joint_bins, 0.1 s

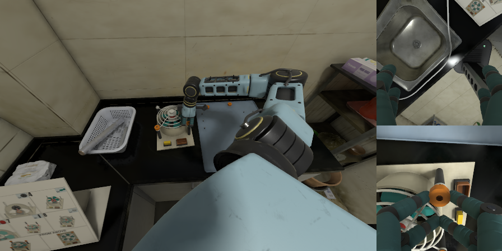R joints 24 85 -39 114 83 -70 -113, 404 -372 114, 9 12 -99, -76 65 1, 19, tips 18 -17 130, 19 18 131, -19 5 126, -19 -5 126. L joints 91 114 -54 136 -62 115 -62, 231 391 369, 0 0 -100, 0 -100 0, 112, tips 19 66 131, 19 -66 131, -19 -66 131, -19 66 131. Torso joints 709. Base. Head -48 51. Camera 102 -57 638, 42 -46 -78, -74 -67 0

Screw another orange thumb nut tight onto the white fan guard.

127 128 128 130 120 127 172 10 128 128 128 128 128 128 128 128 128 128 128 128 128 128 128 128 128 128 128 255 128 128 128 128 128 128 128 128 128 128 128 128 128 128 128 128 128 128
